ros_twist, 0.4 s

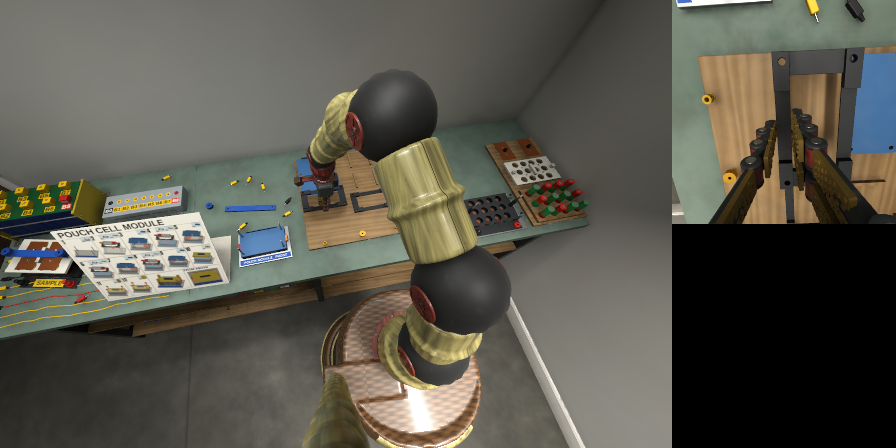R 542 180 109, 0 0 -100, 99 10 0, 17. Camera 41 188 942, 45 -4 -89, -9 -100 0

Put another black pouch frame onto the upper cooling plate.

twist: {linear: {x: -0.098, y: 0.179, z: 0.086}, angular: {x: 0.00, y: -0.01, z: 0.02}}
gripper: {position: 0.009}
